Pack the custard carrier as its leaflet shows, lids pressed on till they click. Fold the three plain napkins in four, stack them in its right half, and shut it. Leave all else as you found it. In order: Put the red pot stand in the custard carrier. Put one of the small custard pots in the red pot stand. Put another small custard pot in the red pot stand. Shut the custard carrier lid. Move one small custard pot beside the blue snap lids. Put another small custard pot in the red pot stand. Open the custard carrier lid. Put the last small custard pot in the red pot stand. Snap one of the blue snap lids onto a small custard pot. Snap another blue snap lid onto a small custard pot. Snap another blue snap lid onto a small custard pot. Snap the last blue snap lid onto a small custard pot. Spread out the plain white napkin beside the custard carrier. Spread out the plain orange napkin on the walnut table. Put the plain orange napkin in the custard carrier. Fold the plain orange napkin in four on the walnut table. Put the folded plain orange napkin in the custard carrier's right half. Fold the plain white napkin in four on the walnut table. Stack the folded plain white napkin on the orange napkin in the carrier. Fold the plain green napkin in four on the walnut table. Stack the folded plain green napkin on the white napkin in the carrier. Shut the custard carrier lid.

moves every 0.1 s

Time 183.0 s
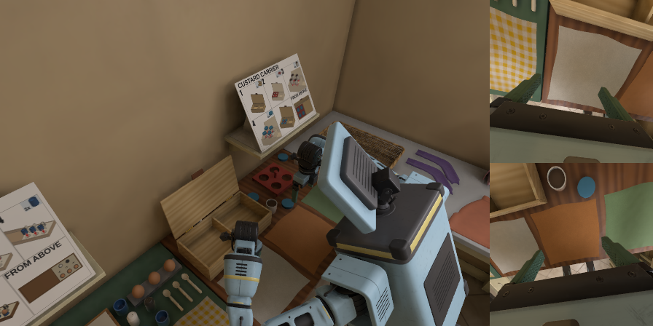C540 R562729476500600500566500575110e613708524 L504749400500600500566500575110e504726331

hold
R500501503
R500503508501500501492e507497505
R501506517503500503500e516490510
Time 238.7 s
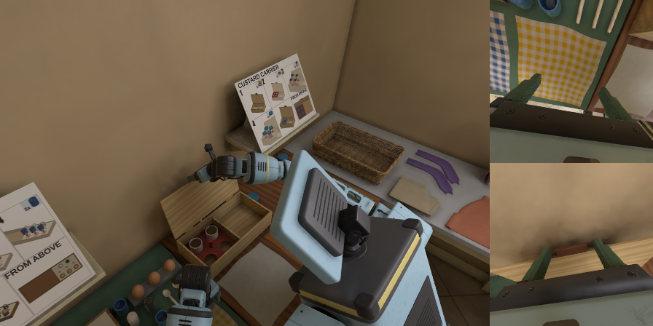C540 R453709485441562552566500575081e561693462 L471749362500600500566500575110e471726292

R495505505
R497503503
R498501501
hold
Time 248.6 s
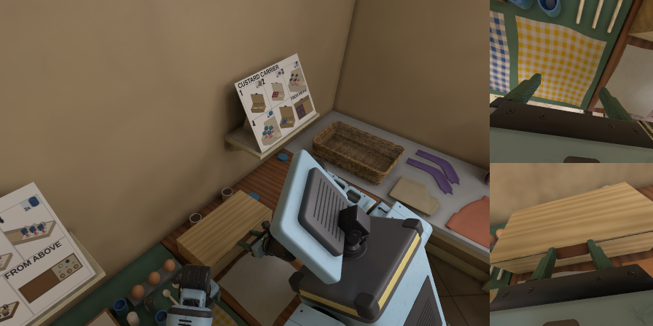C540 R502758442434547558566500575060e568699474 L471749362500600500566500575110e471726292

R500504499501499500500
R500504499
R500500500500500500500
hold
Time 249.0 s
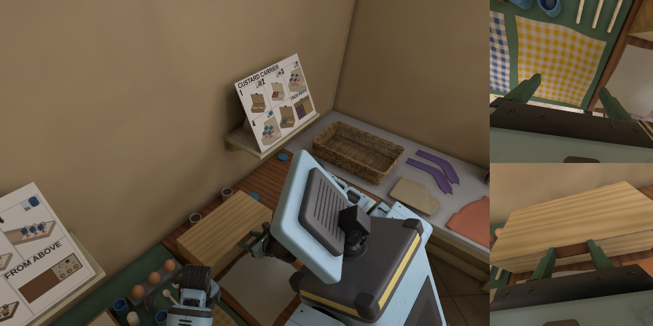C540 R502759442434547559566500575060e568700474 L471749362500600500566500575110e471726292

R500498500
hold
hold
hold
R500500500500499500516
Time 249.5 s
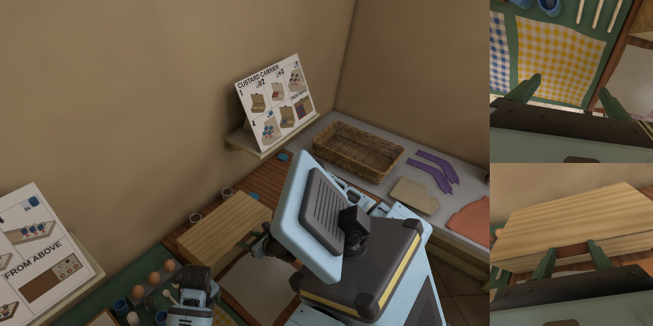C540 R502759442434547559566500575060e568700474 L471749362500600500566500575110e471726292

hold
R500500500
hold
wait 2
R502499500
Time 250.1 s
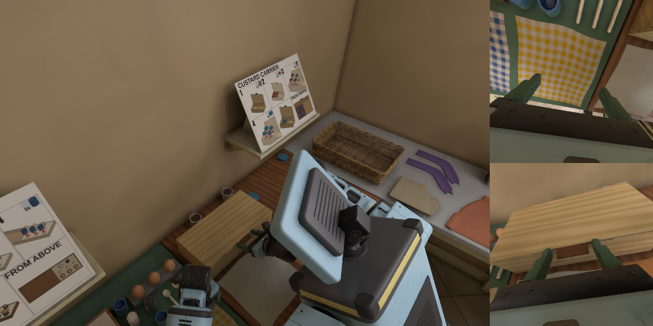C540 R502759442434547558566500575076e568700474 L471749362500600500566500575110e471726292

R505496500
R509493500500501500500
R512492501e505485502
R516491507499500498500e511477504
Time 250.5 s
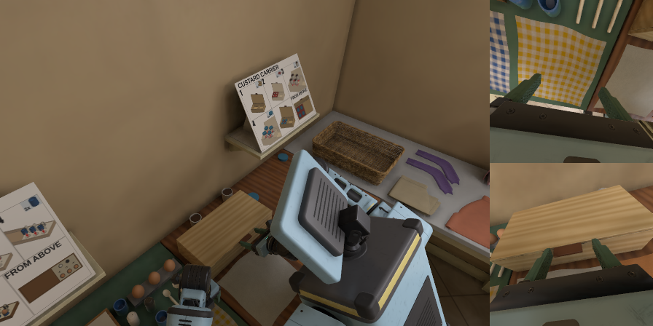C540 R506756442434547558566500575076e569696474 L471749362500600500566500575110e471726292

R519491515497500497500e520479512
R522494524495500495500e532487525
R523496531494499493500e541492530
R524497534494499493500e547491530
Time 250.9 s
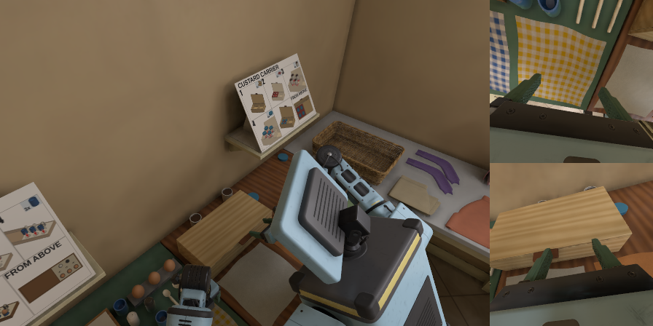C540 R515753452437555555566500575076e583690484 L471749362500600500566500575110e471726292

R524497535494499493500
R524498536493499492500
R522499537493499492497
R519502539494499492500
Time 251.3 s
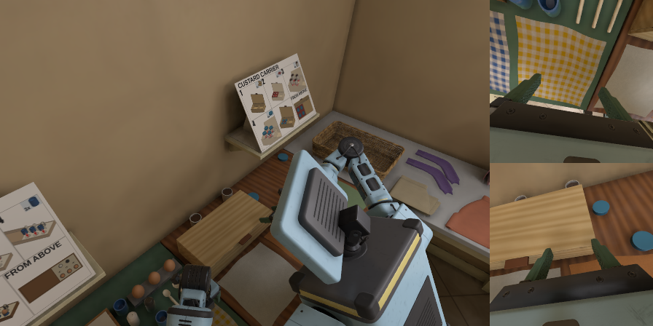C540 R526752470444569547564500577073e606688495 L471748362500600500566500575110e471726292

R515505540494499492500
R511508540493499492500e537504508
R509511541493499492500e529505505
R507512541494499493500e522505503
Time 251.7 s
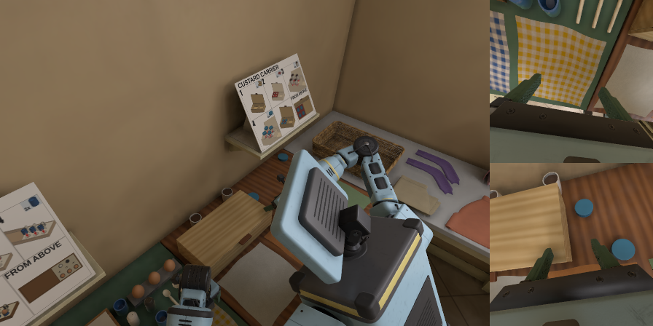C540 R531756489453579538563500578073e623690499 L471749362500600500566500575110e471726292

R504512540495500493500e515507503
R499511537495500494500e504507502
R495515535496500494500
R488517533498501495500
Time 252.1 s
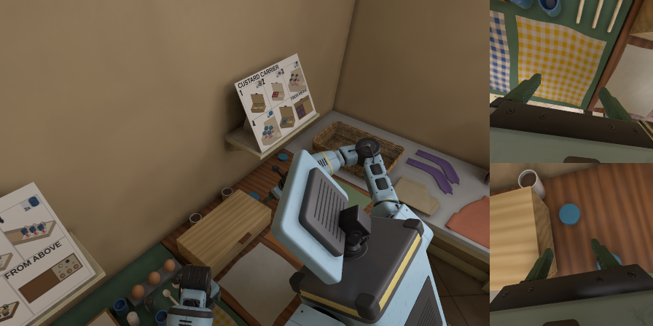C540 R530761504460586531562501578073e626693500 L471749362500600500566500575110e471726292

R481511525499500497500
R481508519
R484507516500500499500
R488505512
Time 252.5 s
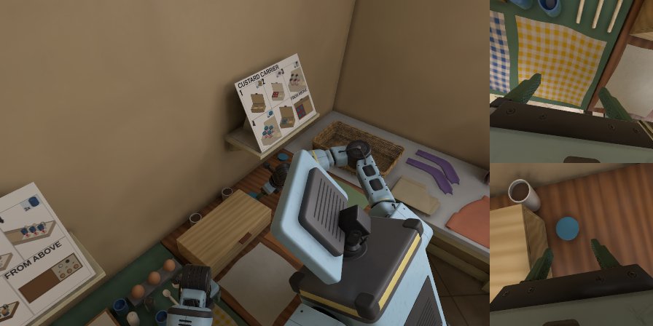C540 R522765513462587531562500578073e618695500 L471749362500600500566500575110e471726292

R492503507
R496501503500500500500
hold
hold
hold
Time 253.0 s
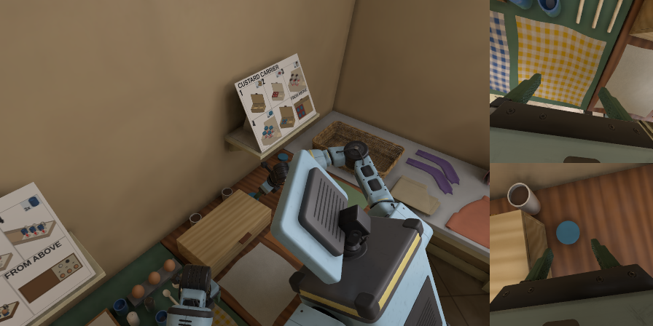C540 R520765514462587530562500578073e616696500 L471749362500600500566500575110e471726292

hold
Re503512503
Re504522505
Re504524505
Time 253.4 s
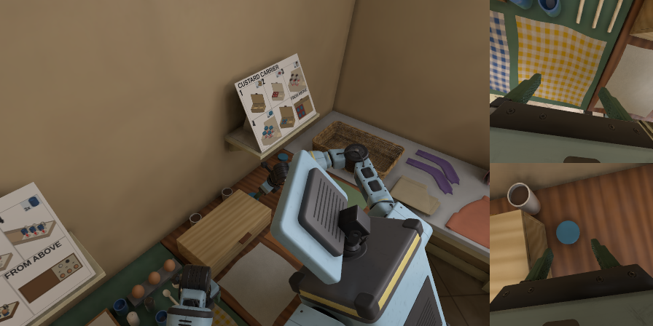C540 R520766514462587530562500578073e617701501 L471749362500600500566500575110e471726292

Re504524504 Le500500501
Re504525503
Re503523502
R500500501e501522501
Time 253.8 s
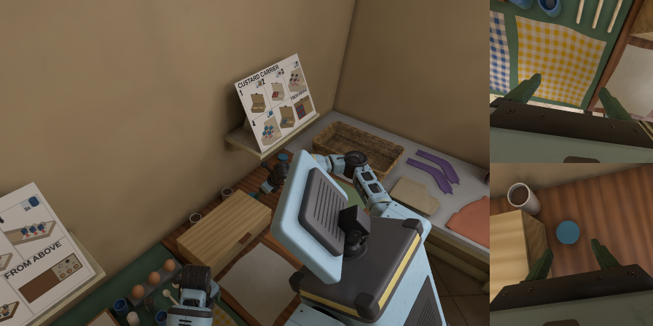C540 R520766514462587530562500579073e619711503 L471749362500600500566500575110e471726292

Re500524500
Re501522500
Re499522499
Re498523498
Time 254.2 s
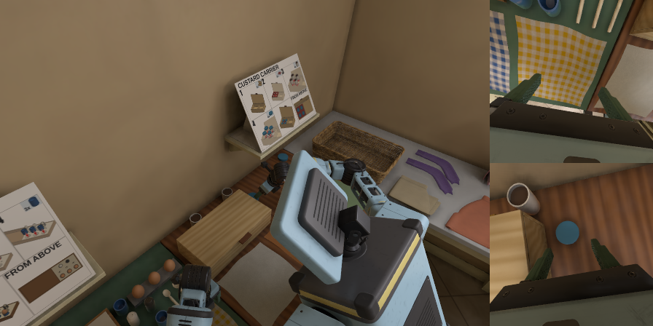C540 R520766514462588530562500579073e619721503 L471748362500600500566500575110e471727292

R499499500e497522497
Re497523496
Re496523495
R500500500501500500500e496522495
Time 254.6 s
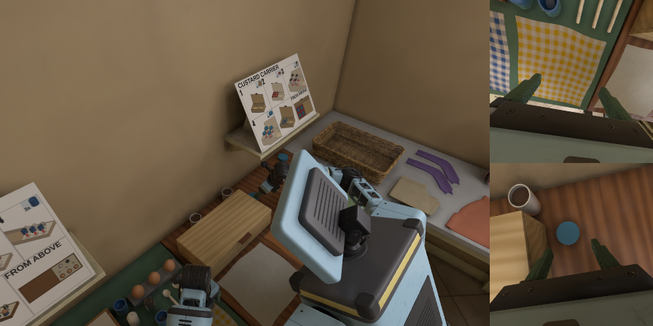C540 R520766514462588530562500579073e618731501 L471749362500600500566500575110e471726292

Re495522494
hold
hold
R500500501
hold
